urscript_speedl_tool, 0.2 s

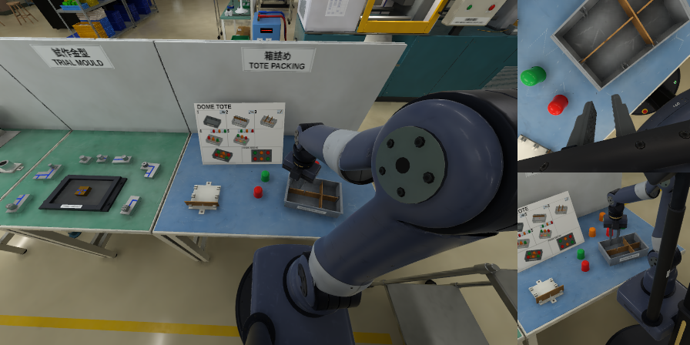R 137 533 346, 0 100 0, 81 0 -59, 24. Base. Camera 713, 0 80 59, 100 0 0

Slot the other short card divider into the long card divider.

speedl(in_tool([-0.150, -0.187, -0.019, 0.00, 0.01, 0.54]), a=5)
rq_move(199)
set_base([0.000, 0.000, 0.00])
